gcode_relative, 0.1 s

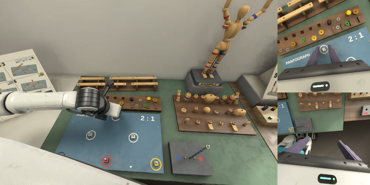R 280 -342 300, 0 0 -100, 0 -100 0, 128. L 394 216 56, 38 0 -93, 0 -100 0, 39. Base. Head 16 50. Camera 144 21 566, 62 18 -76, 28 -96 0

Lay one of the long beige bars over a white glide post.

T2 G91 G1 X1.5 Y1.4 Z10.9 A-0.2 B0.4 C-1.0 S38.5
